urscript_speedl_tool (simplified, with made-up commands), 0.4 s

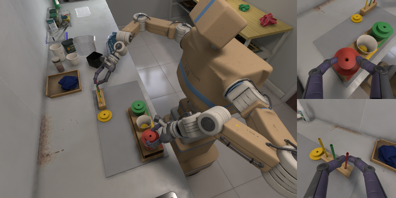R -294 652 662, -57 50 -65, -76 0 65, 2, tips 0 -9 146, 0 10 147. L 11 635 319, -58 78 23, 36 0 93, 45, tips 0 32 146, 0 -29 146. Base. Camera 1614, 0 77 64, 100 0 0

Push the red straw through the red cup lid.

right: speedl(in_tool([0.000, 0.000, 0.000, 0.00, 0.00, 0.00]), a=5)
right: rq_move(255)
right: set_thumb([0.000, 0.000, 0.000])
right: set_index([0.000, 0.000, 0.000])
left: speedl(in_tool([-0.027, 0.003, 0.030, 0.00, 0.00, 0.00]), a=5)
left: rq_move(195)
left: set_thumb([0.000, -0.007, -0.001])
left: set_index([0.000, 0.010, 0.000])
set_base([0.000, 0.000, 0.000])
